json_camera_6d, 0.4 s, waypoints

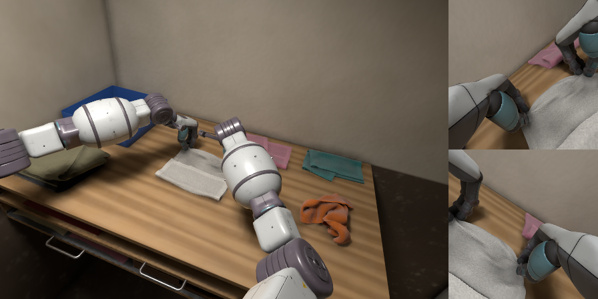R 28 58 1052, -9 80 60, 41 -52 75, 0, tips 22 42 154, 29 63 155, 6 63 154. L -152 -17 1104, -5 77 63, -57 50 -65, 0, tips 21 -47 153, 30 -68 154, 7 -64 154. Base. Camera 683, 9 -81 -58
{"right": {"position": [0.028, 0.058, 1.052], "rotation": [-0.907, -0.309, 0.284, 0.411, -0.517, 0.751], "gripper": 0.000, "thumb": [0.022, 0.042, 0.154], "index": [0.029, 0.063, 0.155], "middle": [0.006, 0.063, 0.154]}, "left": {"position": [-0.152, -0.017, 1.104], "rotation": [0.821, 0.391, -0.417, -0.570, 0.500, -0.652], "gripper": 0.000, "thumb": [0.021, -0.047, 0.153], "index": [0.030, -0.068, 0.154], "middle": [0.007, -0.064, 0.154]}, "base": [0.000, 0.000, 0.000]}

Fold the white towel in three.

{"right": {"position": [0.026, 0.065, 1.051], "rotation": [-0.908, -0.308, 0.286, 0.411, -0.513, 0.754], "gripper": 0.000, "thumb": [0.026, 0.080, 0.138], "index": [0.028, 0.038, 0.143], "middle": [0.007, 0.050, 0.147]}, "left": {"position": [-0.152, -0.017, 1.104], "rotation": [0.821, 0.391, -0.416, -0.569, 0.500, -0.653], "gripper": 0.000, "thumb": [0.026, -0.079, 0.138], "index": [0.029, -0.049, 0.145], "middle": [0.007, -0.053, 0.148]}, "base": [0.000, 0.000, 0.000]}
